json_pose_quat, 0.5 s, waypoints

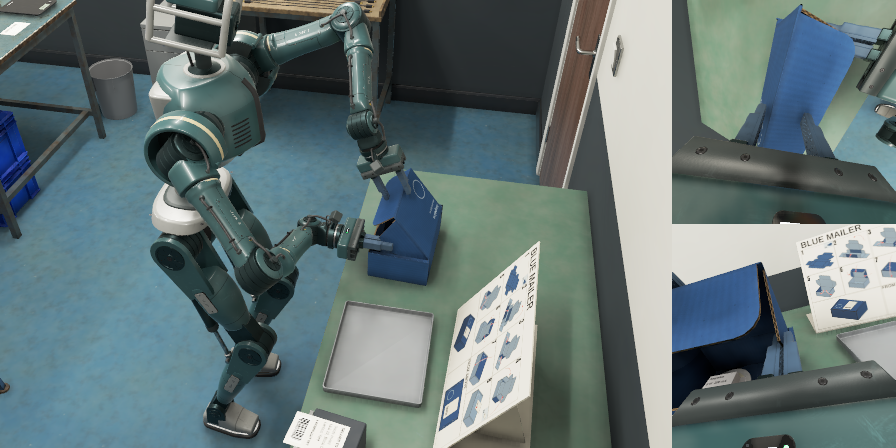R 507 -107 911, 100 -3 -1, -3 -100 -2, 2. L 506 3 996, 44 0 -90, -90 -1 -44, 49. Base. Camera 667 -1404 2080, -17 74 -65, 98 22 -1
{"right": {"position": [0.507, -0.107, 0.911], "rotation": [0.004, 0.711, -0.018, 0.703], "gripper": 0.002}, "left": {"position": [0.506, 0.003, 0.996], "rotation": [0.161, -0.692, 0.685, -0.162], "gripper": 0.049}, "base": [0.000, 0.000, 0.000]}

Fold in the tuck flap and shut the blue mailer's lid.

{"right": {"position": [0.506, -0.106, 0.909], "rotation": [-0.005, 0.714, -0.021, 0.699], "gripper": 0.000}, "left": {"position": [0.528, 0.003, 0.977], "rotation": [0.220, -0.672, 0.671, -0.224], "gripper": 0.012}}
